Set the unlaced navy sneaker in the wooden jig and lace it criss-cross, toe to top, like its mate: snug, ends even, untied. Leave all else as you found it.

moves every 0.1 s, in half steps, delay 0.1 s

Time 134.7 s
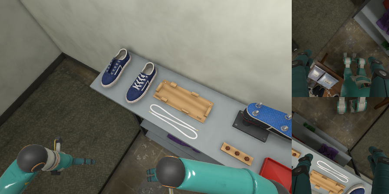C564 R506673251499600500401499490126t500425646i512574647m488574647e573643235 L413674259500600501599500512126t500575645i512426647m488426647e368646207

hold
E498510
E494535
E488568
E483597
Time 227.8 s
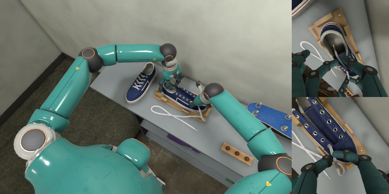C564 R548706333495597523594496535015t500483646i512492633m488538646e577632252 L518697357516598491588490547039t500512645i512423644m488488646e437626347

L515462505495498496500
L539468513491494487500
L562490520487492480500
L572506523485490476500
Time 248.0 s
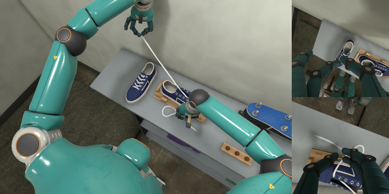C564 R530702315490599506402489516007t500488645i512511646m488512647e577631251 L481644396483598511597518485030t500508644i512428647m488494645e432598345

R504524507501464494500
R503522505500462493500
R500522504500462493500
R502520506498464494500
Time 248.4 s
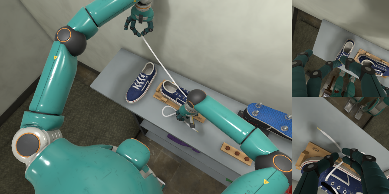C564 R531707316494600504401494488007t500488645i512511646m488512647e575633254 L481644396483598511597518485030t500508644i512428647m488494645e432598345

R502520503498464494500
R502520503498464494500
R502520503498464494500e490500514
R500518504500466496500e490498514
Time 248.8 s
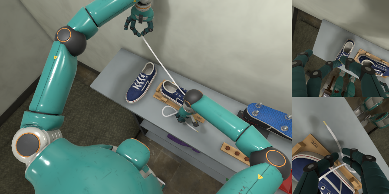C564 R531712317498600501409498459007t500488645i512511646m488512647e572635257 L481644396483598511597518485030t500508644i512428647m488494645e432599345

R502514503500470496500
R501512502498478497500
R501508502499486498500
hold
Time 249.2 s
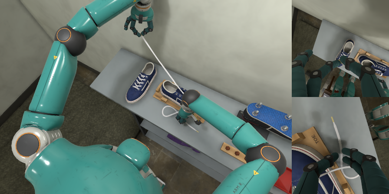C564 R532715317501600500419500441007t500488645i512511646m488512647e571635259 L481644396483598511597518485030t500508644i512428647m488494645e432598345

R500502500500498500500
hold
R500500500
hold
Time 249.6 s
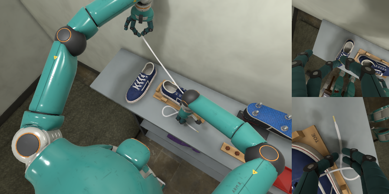C564 R532715318501600500420500440007t500488645i512511646m488512647e571635259 L481644396483598511597518485030t500508644i512428647m488494645e432598345

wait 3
R500506500
R499514498
R499522498
R499524498
